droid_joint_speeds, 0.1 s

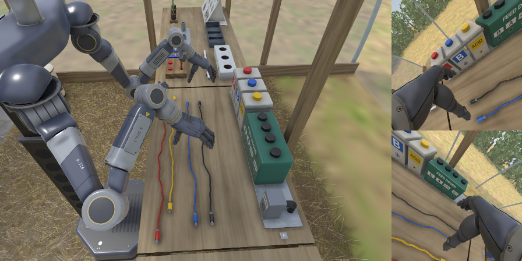R joints 47 64 -71 119 41 -97 52, 466 -162 239, 0 0 -100, 100 0 0, 96, tips 15 -12 123, 21 106 124, 4 106 125, -13 107 122, -28 104 102. L joints 15 30 -2 102 9 -96 -10, 527 277 182, 0 0 -100, -100 0 0, 96, tips 15 12 123, 21 -106 124, 4 -106 125, -13 -107 122, -28 -104 102. Torso joints 671. Base. Camera 448 -692 845, 4 69 -72, 100 -5 0

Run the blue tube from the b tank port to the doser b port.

[-0.01, -0.03, 0.01, -0.01, -0.03, 0.00, -0.02, 0.00, 0.000, 0.000, 0.000, 0.000, 0.000, 0.000, 0.000, 0.000, 0.000, 0.000, 0.000, 0.000, 0.000, 0.000, 0.000, -0.03, 0.02, 0.04, -0.03, -0.02, 0.01, -0.02, 0.00, 0.000, 0.000, 0.000, 0.000, 0.000, 0.000, 0.000, 0.000, 0.000, 0.000, 0.000, 0.000, 0.000, 0.000, 0.000, -0.084, 0.000, 0.000, 0.00]
